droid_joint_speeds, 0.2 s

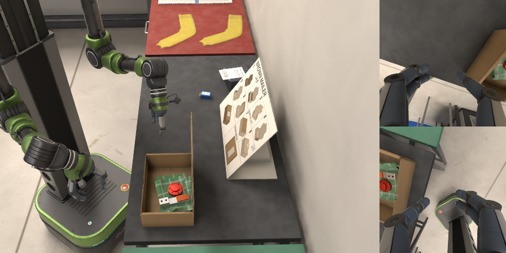R joints 18 -4 117 44 -93 110, 481 -253 152, 17 4 -98, -49 -87 -12, 50, tips 0 -34 146, 12 33 147, -12 32 146. L joints -7 -5 116 22 -80 153, 454 125 123, -8 -4 -100, 79 -61 -4, 50, tips 0 34 145, 12 -33 147, -12 -33 147. Torso joints 697. Base. Camera 1150 -641 1151, -41 57 -71, 82 57 -1

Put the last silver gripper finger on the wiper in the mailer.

[0.00, 0.00, 0.00, 0.00, 0.00, 0.00, 0.60, 0.000, 0.000, 0.000, 0.000, 0.000, 0.000, 0.000, 0.000, 0.000, 0.87, -0.41, 0.27, 0.43, -0.16, -0.62, 0.60, 0.000, 0.000, 0.000, 0.000, 0.000, 0.000, 0.000, 0.000, 0.000, 0.000, 0.000, 0.000, 0.00]
